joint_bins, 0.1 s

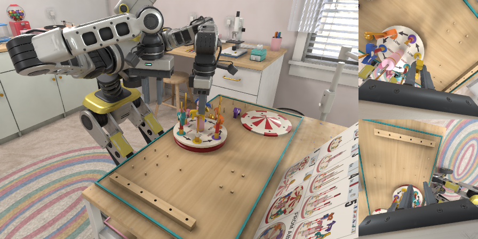R joints 128 59 -103 107 -66 103 116, 385 -270 240, 0 0 -100, -93 -38 0, 26. L joints 109 -14 -100 52 113 -91 86, 462 -120 168, 0 0 -100, 38 -93 0, 13. Torso joints 220. Base. Camera 793 -739 527, -49 72 -50, 83 56 0

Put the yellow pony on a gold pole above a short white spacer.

128 128 128 128 128 128 128 61 122 129 126 132 124 134 130 20 128 128 128 128
